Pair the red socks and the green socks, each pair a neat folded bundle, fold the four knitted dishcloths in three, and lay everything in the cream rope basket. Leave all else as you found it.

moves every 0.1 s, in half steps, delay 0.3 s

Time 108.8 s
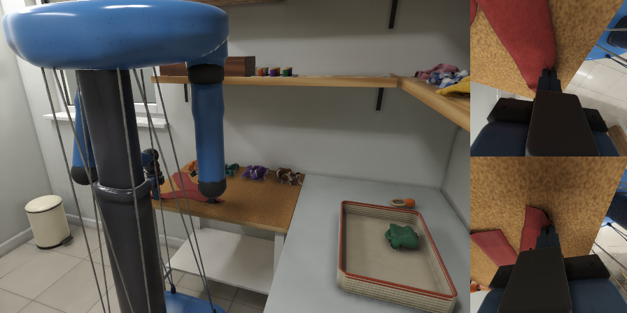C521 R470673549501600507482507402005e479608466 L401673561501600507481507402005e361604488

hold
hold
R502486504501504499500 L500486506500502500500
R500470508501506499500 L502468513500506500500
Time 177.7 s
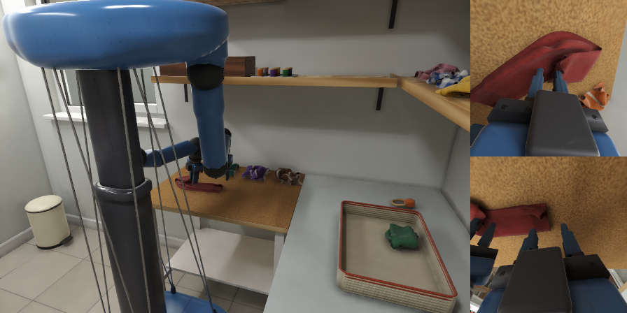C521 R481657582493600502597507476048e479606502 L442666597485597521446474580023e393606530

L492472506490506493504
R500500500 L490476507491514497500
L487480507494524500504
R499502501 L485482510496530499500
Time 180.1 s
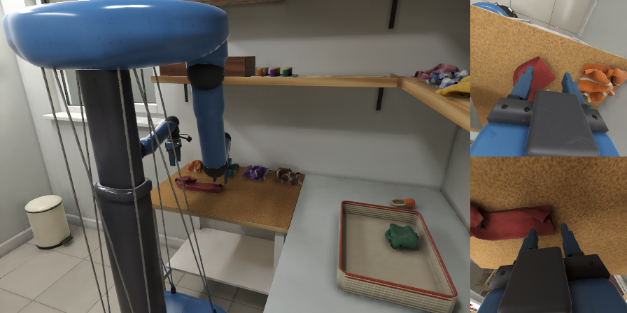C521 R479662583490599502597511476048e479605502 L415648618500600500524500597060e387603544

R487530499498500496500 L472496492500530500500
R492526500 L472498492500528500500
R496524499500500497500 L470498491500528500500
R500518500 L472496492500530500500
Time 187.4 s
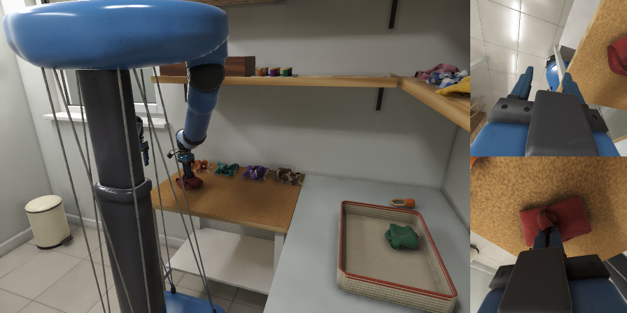C521 R433664606505600494567493426018e456584537 L371644605500600500597500476060e375608529

R490500510504500504500
R489502512506500506500
R486500515506500506500
R485500516506500503500
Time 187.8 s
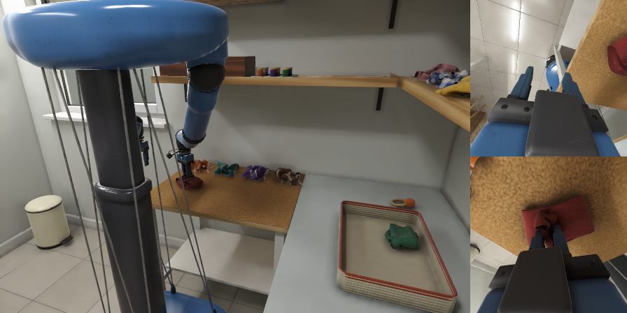C521 R432664607503600496567494426022e456582538 L371644605500600500597500476060e375608529

R485500516506500503500
R489500512506500506500
R493498507506500506507
R499492504504498504500
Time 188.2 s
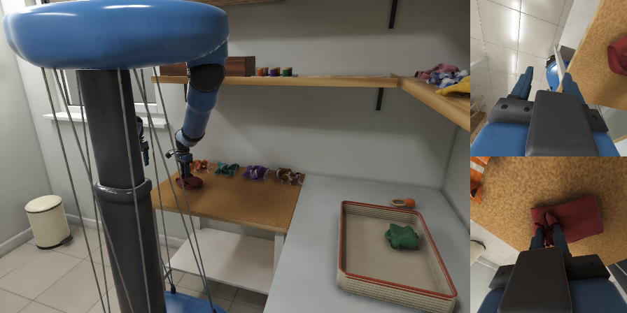C521 R429665610501600500567499426022e455581539 L371644605500600500597500476060e375608529

R501480501503498503512
R503470497501498501500
R504464496501496501506
R506468494501496501500
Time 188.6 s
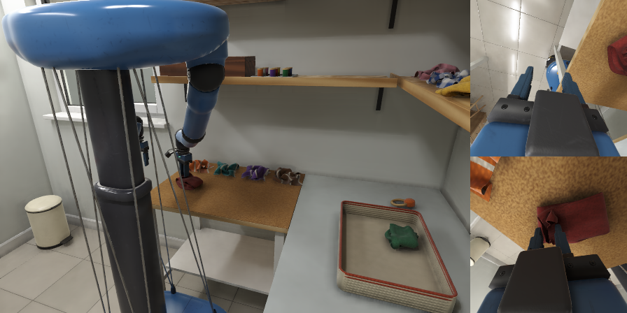C521 R428663612497600503568504427033e455582538 L371644605500600500597500476060e375608529

R506476494503496503505
R507488493503494503500
R511496491500492503505
R514500488500492503500
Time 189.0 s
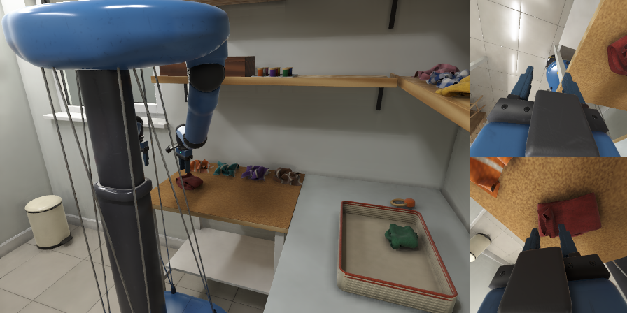C521 R428657611496600505569506428040e457586534 L371644605500600500597500476060e375608529

R515498487501492501506
R519500483501492501500
R524500481503492503505
R526500478503490503500
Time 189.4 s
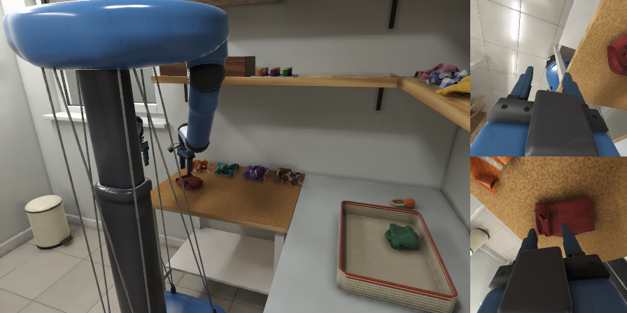C521 R431655609493600506573509433056e460590531 L371644605500600500597500476060e375608529

R529500475501490501505
R533500474501492501500
R533500474501492501506
R536500471500490503500
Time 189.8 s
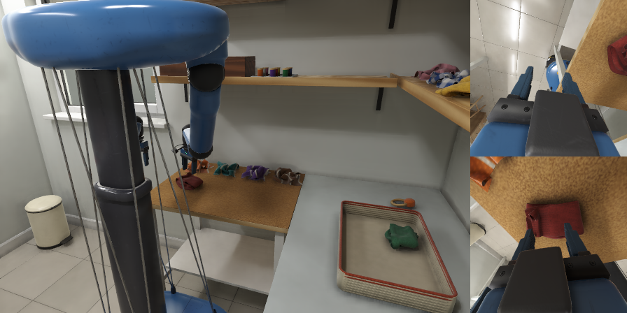C521 R436655605491599507578512438066e464594524 L371644605500600500597500476060e375608529

R536500471500492503500
R521500481501496501500
R507500493
R500500500
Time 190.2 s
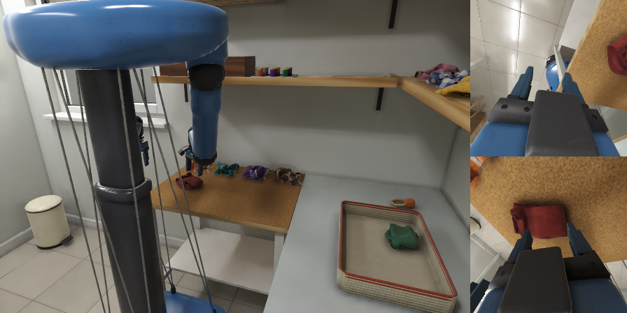C521 R444655598489599507582513444072e468599517 L371644605500600500597500476060e375608529

hold
hold
hold
R494520500
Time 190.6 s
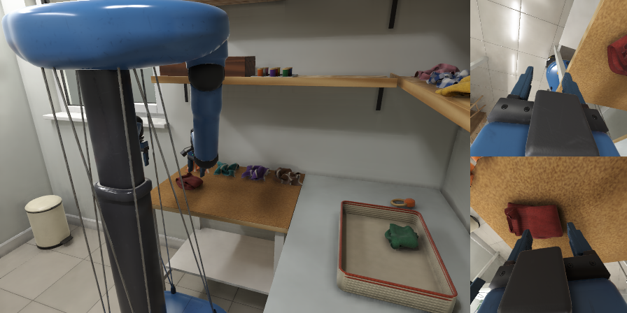C521 R446655597488599508582514445072e470601514 L371644605500600500597500476060e375608529

R489540500500500500503
R487544502
R489538503500500500504
R493532502
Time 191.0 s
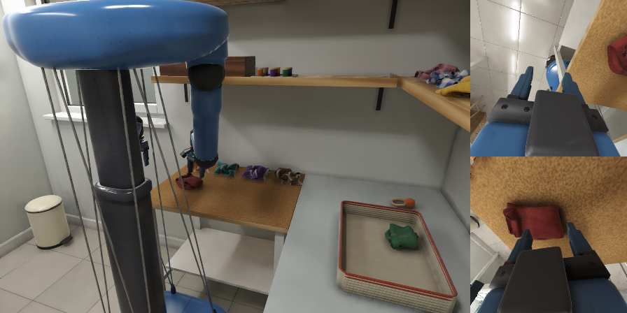C521 R445659597488599508582514445072e469601514 L371644605500600500597500476060e375608529

R494528500
R499524499
R500520500
R500516500
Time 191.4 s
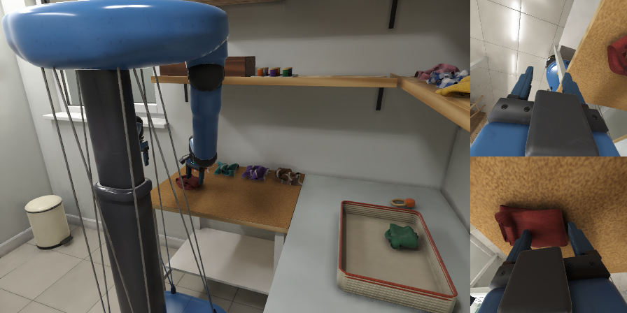C521 R443667597488599507582514444076e468600516 L371644605500600500597500476060e375608529

R500512500500500500493
R499506501
R496504502501500501486
R494504503
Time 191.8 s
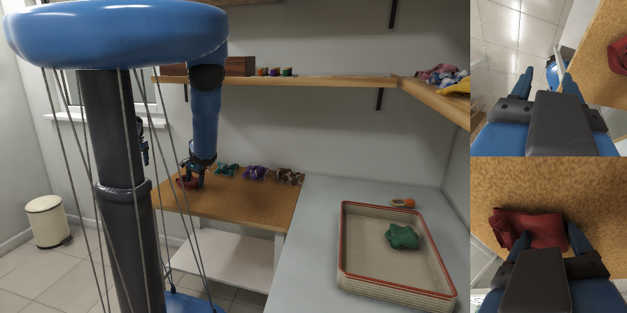C521 R443671597488599508582514445076e468600516 L371644605500600500597500476060e375608529

R497504503501500501490
R497504503501500501500
R497506500501500501493
R496504502503500503500
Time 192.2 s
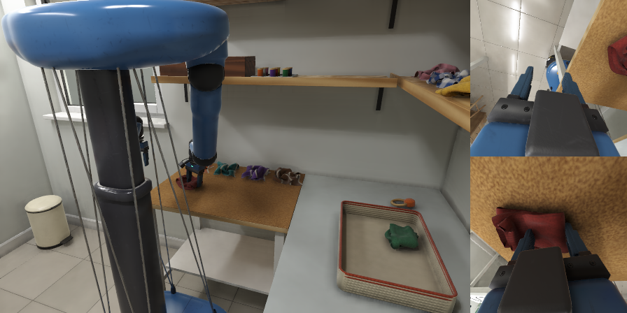C521 R441671598486599509582516445056e468599516 L371644605500600500597500476060e375608529

R497506500502500504492
R496506502502500504500
R497506500502500504492
R497504500503500506500
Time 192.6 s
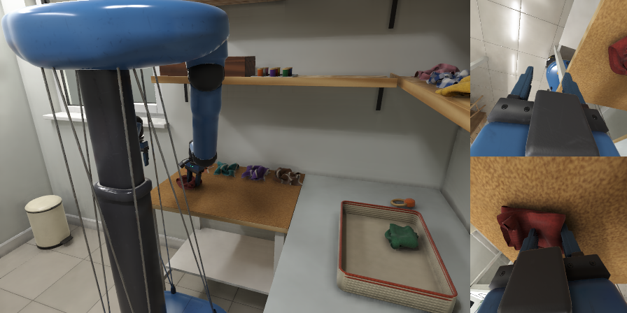C521 R440671599484598512581520445041e468600516 L371644605500600500597500476060e375608529

R497506500504500507493
R496506502506500508500
R496506502506500508490
R496506502507500513490
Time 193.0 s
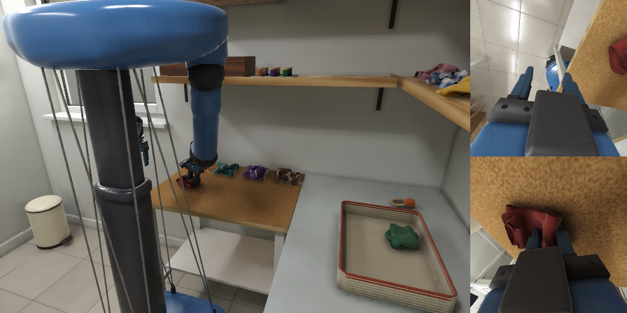C521 R439671600479597514580525446028e469600515 L371644605500600500597500476060e375608529

R496508499509500514490
R497506497504500510490
R497508497500500503492
R499508499499500499492
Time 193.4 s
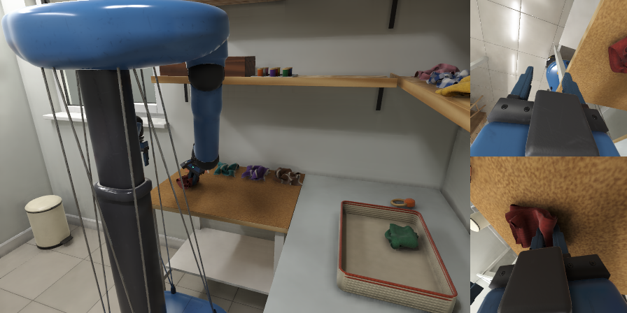C521 R439670601470593520578536448016e471602512 L371644605500600500597500476060e375608529

R498506496499500499493
R498502496499500499493
R500502497499500499494
R499502499
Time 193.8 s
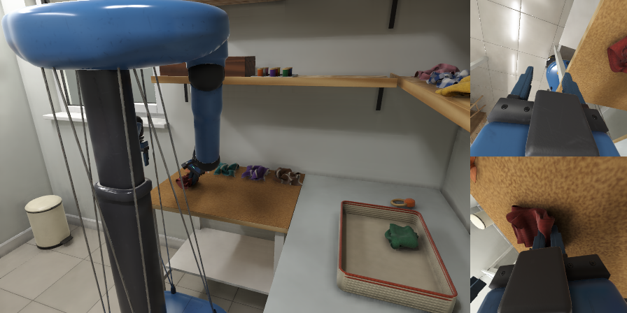C521 R438670601468592522577539449013e471602511 L371644605500600500597500476060e375608529

hold
hold
hold
R500504497
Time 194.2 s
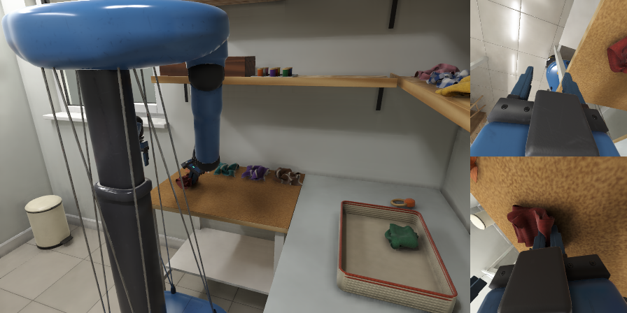C521 R438670601468592522577539448012e471602510 L371644605500600500597500476060e375608529

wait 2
R501496496500500503500
R501486496503498506500
R501482496504498507500
R503480497504500507500
R506480497504500507500
R504478498506500508500
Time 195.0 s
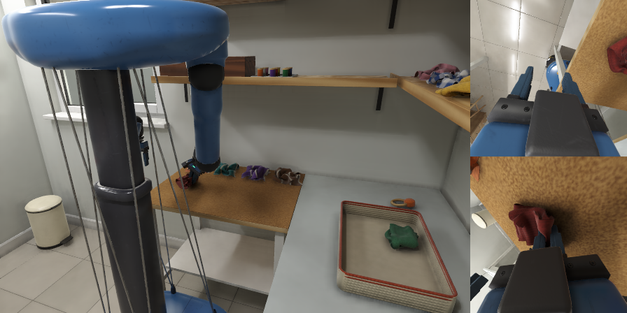C521 R438669600467592522576540449012e472603509 L371644605500600500597500476060e375608529

R503478497506500508500
R503480497504500507500
R503480497504500507500
R503480497504500507500
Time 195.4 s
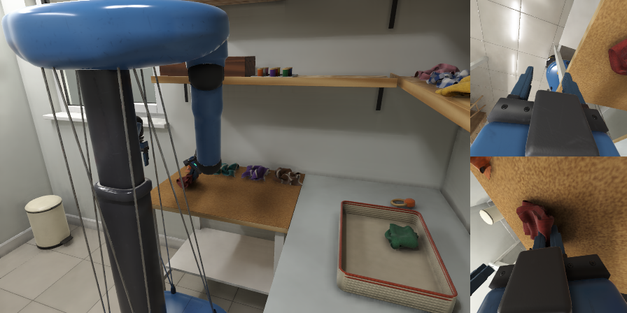C521 R439664600462589525574546451012e473604506 L371644605500600500597500476060e375608529

R501488499503500506500
hold
hold
hold
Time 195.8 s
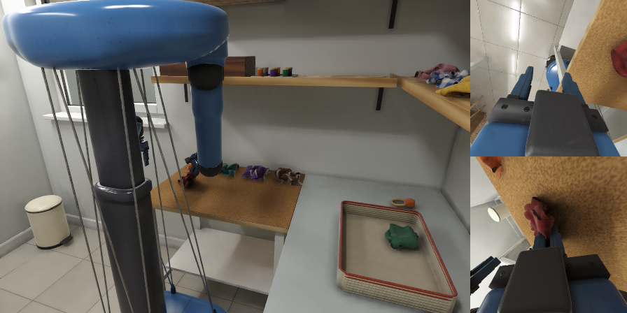C521 R440659599457585529571552453012e475605503 L371644605500600500597500476060e375608529

hold
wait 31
R506482497500504500500
R513464493500508500500
R517460488501510501500
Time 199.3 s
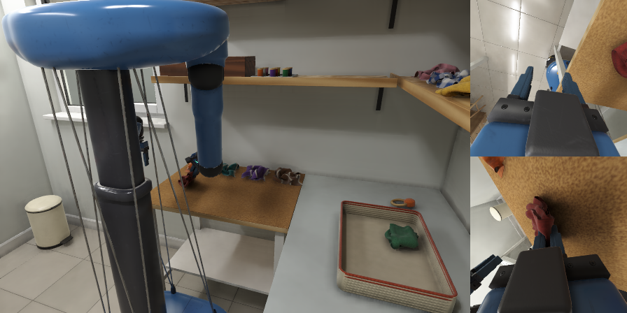C521 R440659599456585529571553453012e475605503 L371644605500600500597500476060e375608529

R519462488501510501500
R524464487500508500500
R525468485499508501500
R528474482499510501500
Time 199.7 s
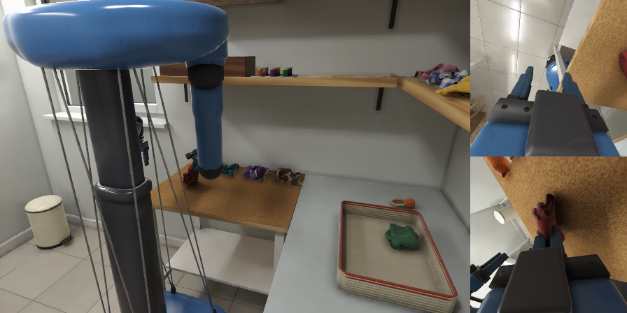C521 R443652597458585532568553449012e475606500 L371644605500600500597500476060e375608529

R531476482500510500500
R535478481500512500500
R538482478500516500500
R542484476500518500500
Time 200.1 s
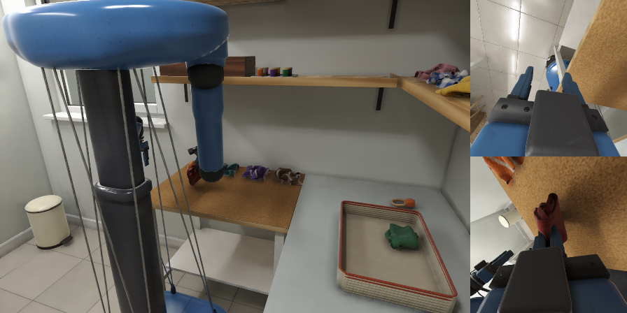C521 R449645594460585535564553444012e477607495 L371644605500600500597500476060e375608529

R547484473500516500500
R553486470500516500500
R557486469500518500500
R560488466500518500500
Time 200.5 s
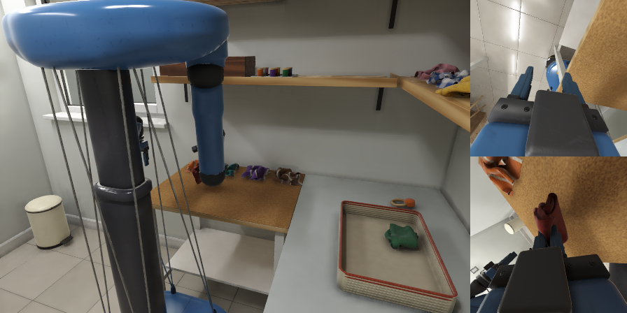C521 R458641589464585539557553437012e478608489 L371644605500600500597500476060e375608529

R564490464500516500500
R570490461500516500500
R572492459500518500500
R577496457500518500500
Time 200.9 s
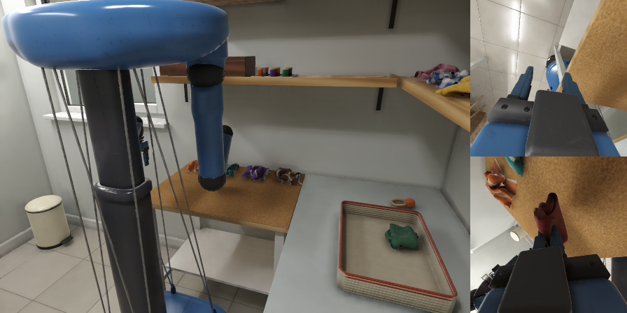C521 R469639583469585543550553432012e478609480 L371644605500600500597500476060e375608529

R574498460500516500500
R546498475500510500500
hold
R501500501499502499500
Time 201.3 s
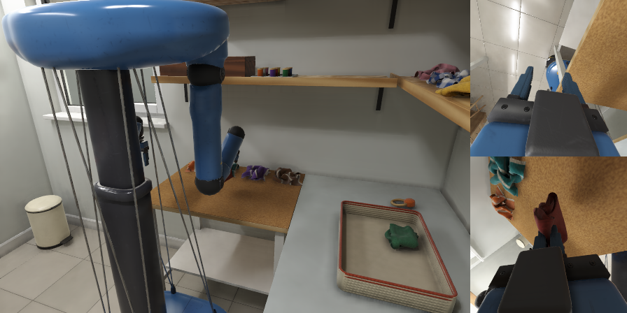C521 R487637572475584547540554426012e476609473 L371644605500600500597500476060e375608529

hold
hold
hold
hold
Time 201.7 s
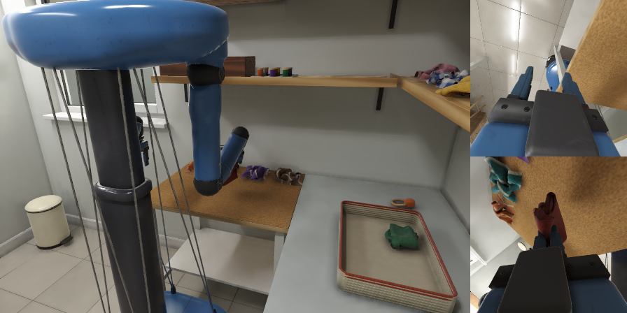C521 R491637570477585548538553424012e475609471 L371644605500600500597500476060e375608529

B500499500
B501491500
B503479500
B504466501
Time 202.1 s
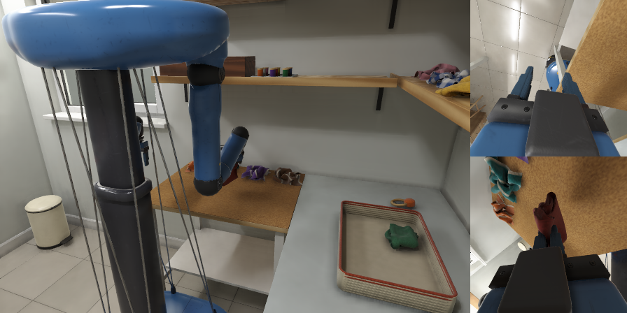C521 R491637570477585548538553424012e475609471 L371644605500600500597500476060e375608529

B505455501
B506447500
B506446500
B506448501
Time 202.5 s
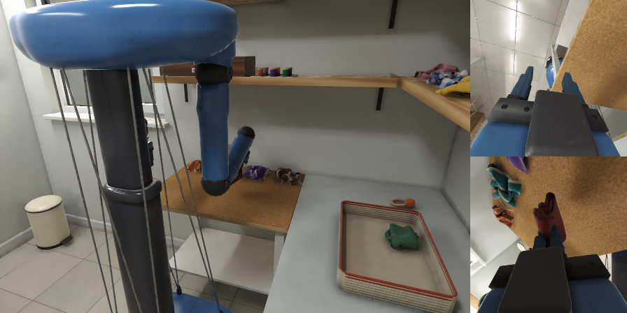C521 R500637568477585547538553424012e483609470 L380645603501600500597499476060e383608527

B505454501
R493498502 B504463501
B503475500
B501488500
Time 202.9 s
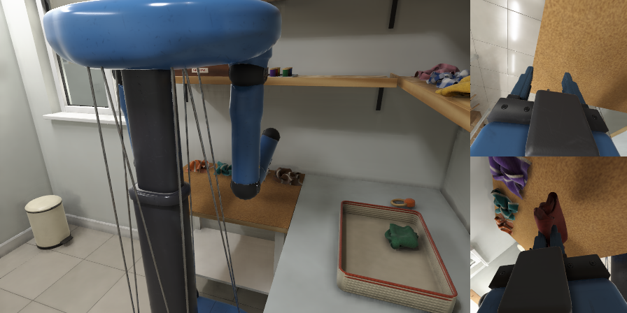C521 R525637562476585548538553424012e506609464 L405644597500600500597500476060e406608521

hold
hold
hold
hold
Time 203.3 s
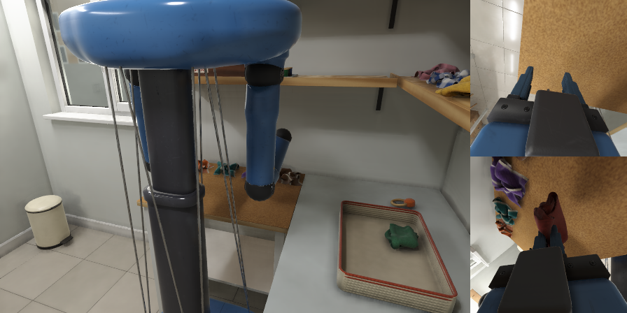C521 R534637560476585548538553424012e518609461 L414644595500600500597500476060e418608518

hold
hold
hold
hold
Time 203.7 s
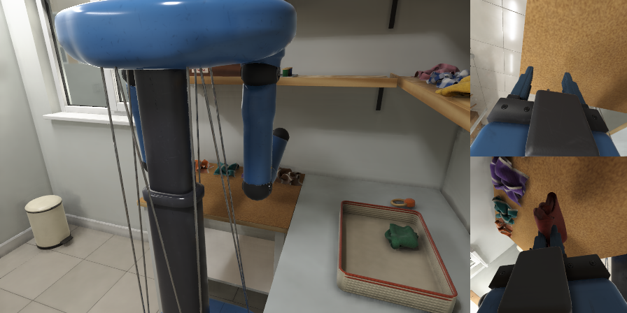C521 R533637561477585547538553424012e518609461 L412644595501600500597499476060e418608518

R530498492500506500500
R563498483500512500500
R579498478500516500500
R579500478500516500500
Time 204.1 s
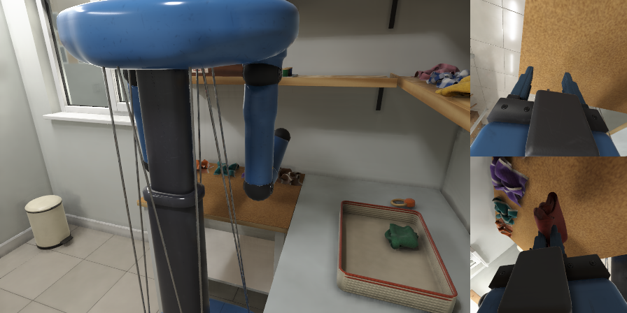C521 R534637560477585548538553424012e518609461 L413644595500600500597500476060e418608518

R577500477500514500500
R573498475499514499500
R571498474499516499500
R574498474500516500500
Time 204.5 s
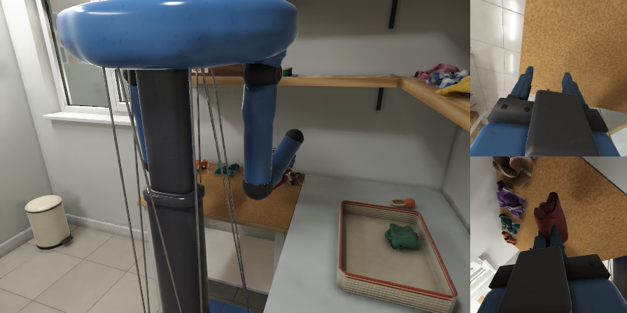C521 R551636556481584550529554421012e517609463 L413644595500600500597500476060e418608518

R574498474500514500500
R574498474499514501500
R576498473500514500500
R574498471499516499500
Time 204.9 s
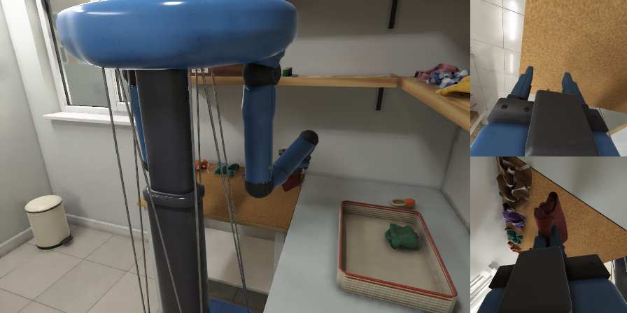C521 R567636550487584552520554418011e519609466 L413644595501600500597500476060e418608518

R573498467499516499500
R574498460500514500500
R576496448500514500500
R576498440500514500500
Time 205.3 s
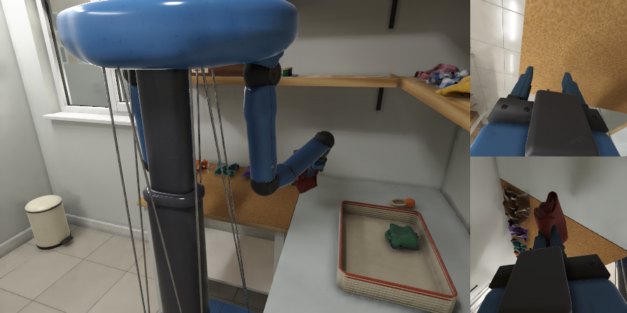C521 R584636544493585553511553416011e524609470 L413644595500600500597500476060e418608518

R576498434500514500500
R575498427497516500500
R570498423497516500500
R566498422500514500500
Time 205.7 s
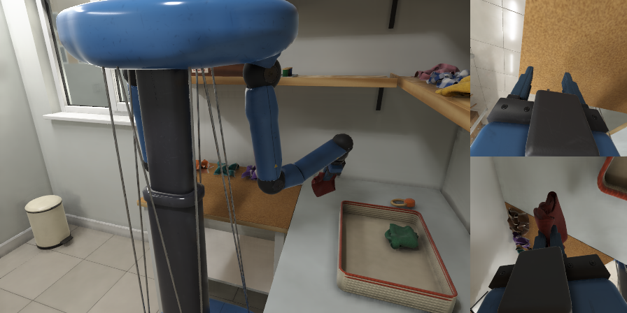C521 R599635533497584554504554416011e530608472 L413644595500600500597500476060e418608518

R562498421500514500500
R556498421499514499500
R548498424499514499500
R538498428500514500500
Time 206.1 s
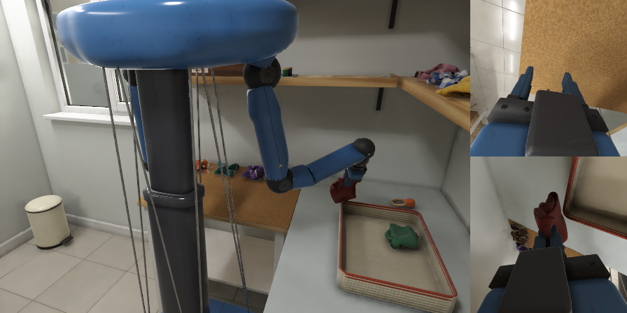C521 R616635515503584553494554416011e537607471 L413644595500600500597500476060e418608518

R532498431500512500500
R528500433499508501500
R525502433499506501500
R527502431
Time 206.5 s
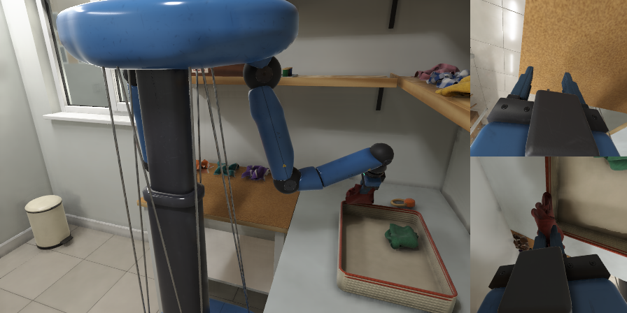C521 R626635498509584553485554417011e543606468 L413644595500600500597500476060e418608518

R524504431500504500500
R522504430499506499500
R519506430499506499500
R518504429500506500500
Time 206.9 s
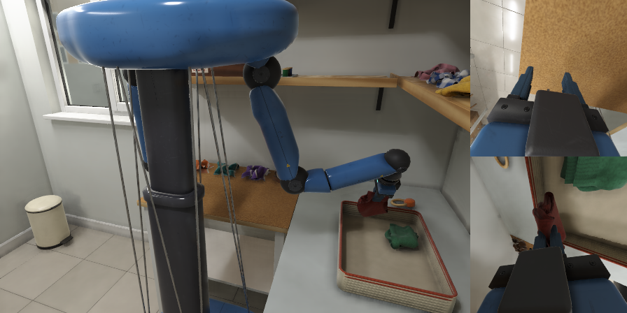C521 R632635483510585552483553417011e548604464 L413644595500600500597500476060e418608518

R514506427499506501500
R512506429499506501500
R509508429
R505508428500504500500
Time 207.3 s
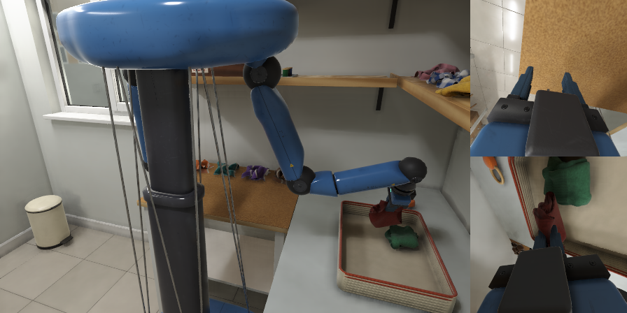C521 R636636467513585552479553418011e553602459 L413644595500600500597500476060e418608518

R500508428500506500500
R497508428500506500500
R492510427500506500500
R490510432
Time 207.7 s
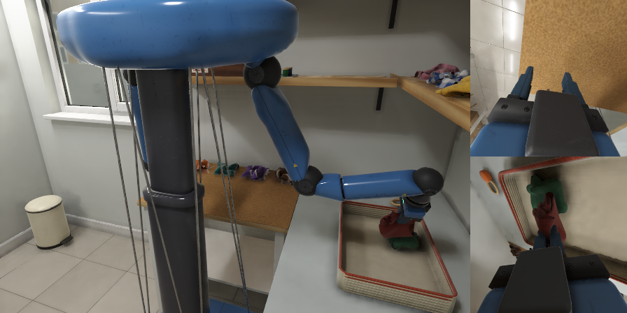C521 R638638451514585551477553419011e556600453 L413644595500600500597500476060e418608518

R493506461497504500500
R498500487
hold
hold
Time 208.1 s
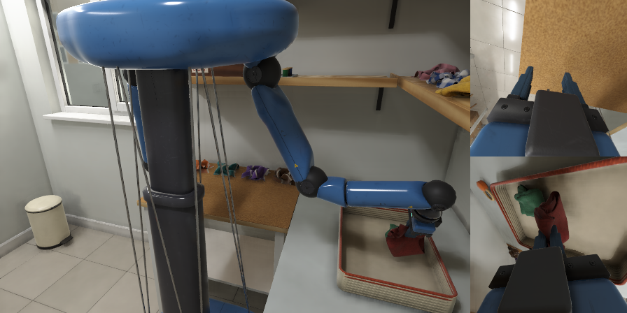C521 R636640436516585551474553420011e558598446 L413644595500600500597500476060e418608518

hold
hold
R500500500503500500500
hold
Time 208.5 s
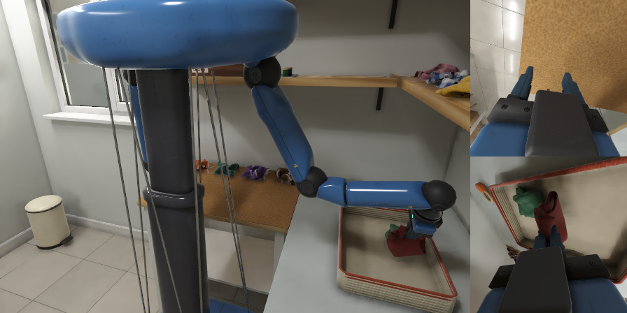C521 R636640436516585550474552419011e557598446 L413644595500600500597500476060e418608518

hold
hold
R507516498499502501500
R513532498
